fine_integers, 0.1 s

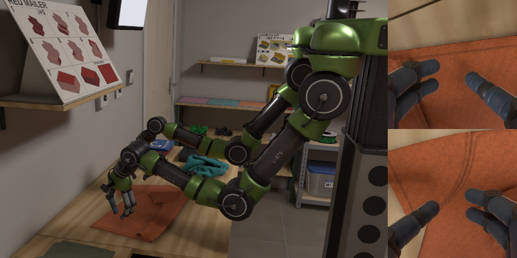R 694 -222 77, 0 0 -100, -98 -21 0, 27, tips 0 -22 146, 12 21 146, -12 22 147. L 663 90 76, 0 1 -100, 91 -42 0, 26, tips 0 22 146, 12 -21 147, -12 -21 146. Base. Camera 266 1129 678, 14 -95 -27, -99 -16 4
69418,-22153,7717,-24390,19769,28,2673,0,-2234,14591,1152,2148,14630,-1151,2150,14651,66330,9037,7634,-26422,-16891,-59,2641,0,2206,14552,1152,-2145,14653,-1152,-2147,14648,0,0,0

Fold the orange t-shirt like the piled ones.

69572,-22158,7737,-24393,19770,33,2726,0,-2249,14596,1152,2166,14642,-1152,2233,14647,66495,9012,7683,-26422,-16891,-56,2725,0,2255,14545,1152,-2151,14629,-1152,-2241,14651,0,-1,3
